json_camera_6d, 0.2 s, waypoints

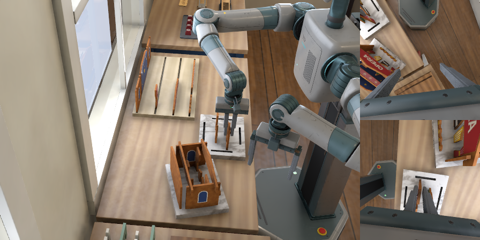R 202 49 1832, -2 76 65, -100 -7 5, 16. L 303 161 1488, -3 76 65, 89 32 -33, 128. Base. Camera 1343, 3 -76 -65
{"right": {"position": [0.202, 0.049, 1.832], "rotation": [-0.084, 0.650, -0.755, -0.996, -0.071, 0.049], "gripper": 0.016}, "left": {"position": [0.303, 0.161, 1.488], "rotation": [0.458, -0.571, 0.682, 0.889, 0.319, -0.330], "gripper": 0.128}, "base": [0.000, 0.000, 0.000]}

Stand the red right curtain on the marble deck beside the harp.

{"right": {"position": [0.203, 0.038, 1.823], "rotation": [-0.077, 0.653, -0.753, -0.997, -0.067, 0.043], "gripper": 0.044}, "left": {"position": [0.303, 0.161, 1.488], "rotation": [0.458, -0.570, 0.682, 0.889, 0.319, -0.330], "gripper": 0.128}, "base": [0.000, 0.000, 0.000]}
